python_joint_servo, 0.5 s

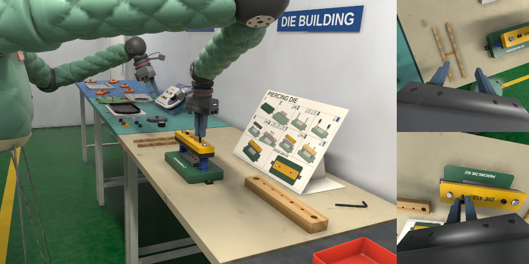R joints 102 35 -116 114 -89 68 -121, 679 -75 1010, 0 1 -100, -30 95 1, 11. L joints 36 59 -32 128 -113 88 19, 660 296 1082, 34 -22 -91, -55 -83 0, 60. Torso joints 777. Base. Camera 141 -1060 1315, 46 85 -26, 88 -46 4
right.servo_j([1.773, 0.609, -2.018, 1.991, -1.553, 1.190, -2.108])
right.gripper.move(0.011)
left.servo_j([0.634, 1.030, -0.563, 2.242, -1.977, 1.543, 0.324])
left.gripper.move(0.060)
torso.move(0.777)
base.move(0.000, 0.000, 0.000)

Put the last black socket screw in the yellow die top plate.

right.servo_j([1.758, 0.607, -2.024, 1.986, -1.571, 1.181, -2.105])
right.gripper.move(0.000)
